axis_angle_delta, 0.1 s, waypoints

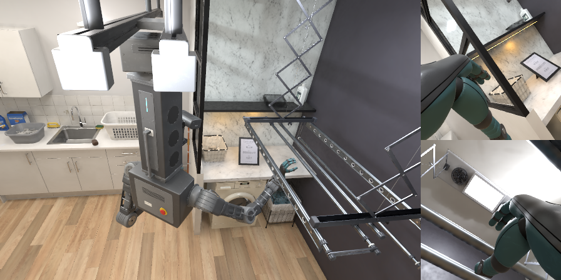R 653 -609 1617, 51 -71 48, -28 39 88, 70, tips 15 5 124, 21 89 125, 4 89 125, -12 90 122. L 467 220 1291, 67 0 -74, -74 0 -67, 96, tips 15 12 123, 21 -106 124, 4 -106 125, -13 -107 122. Base. Camera -716 -599 2506, 77 36 -52, 46 -89 7

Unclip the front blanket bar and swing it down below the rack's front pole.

right position: 0.7 -1.3 1.0; rotation: 0.43 0.89 -0.15 0.2; gripper: 5.8; thumb: 0.0 0.6 0.0; index: 0.0 -0.6 0.0; middle: 0.0 -0.5 0.0; ring: 0.0 -0.8 0.0
left position: 0.0 0.0 0.0; rotation: 0.26 -0.95 -0.20 0.4; thumb: 0.0 0.0 0.0
base: 0.0 0.0 0.1
